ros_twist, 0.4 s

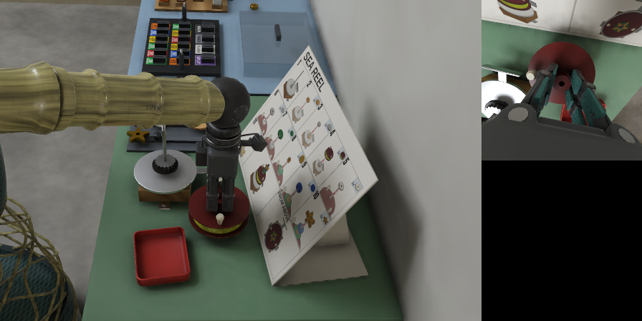R 736 3 80, -1 -1 -100, 28 -96 1, 26. Camera 926 -758 881, -15 73 -67, 97 25 6

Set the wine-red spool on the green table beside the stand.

twist: {linear: {x: -0.001, y: 0.000, z: -0.031}, angular: {x: 0.00, y: 0.00, z: 0.00}}
gripper: {position: 0.018}
